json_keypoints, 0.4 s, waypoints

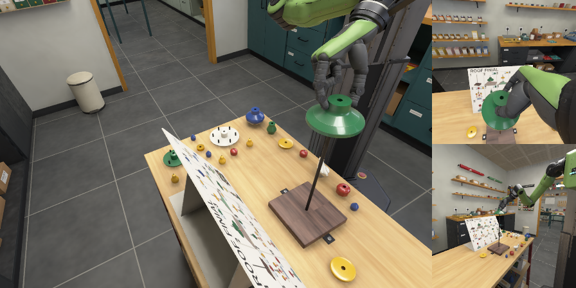R 434 -398 1143, 50 0 -87, 0 -100 -1, 22, tips 16 20 124, 16 70 126, 6 45 63, -10 43 56. Camera 806 -619 1403, -74 -2 -67, 5 100 -8
{"arm": {"points": [373.8, -398.4, 1247.0, 433.8, -377.1, 1143.2, 433.6, -419.0, 1142.9], "thumb": [15.9, 20.5, 124.3], "index": [15.8, 69.9, 125.5], "middle": [6.2, 44.9, 62.6], "ring": [-10.1, 43.5, 55.9]}}

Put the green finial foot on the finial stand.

{"arm": {"points": [380.7, -423.4, 1098.7, 429.5, -386.1, 994.7, 440.6, -410.5, 994.7], "thumb": [18.6, 43.4, 118.3], "index": [18.4, 47.9, 118.5], "middle": [6.2, 44.5, 62.9]}}
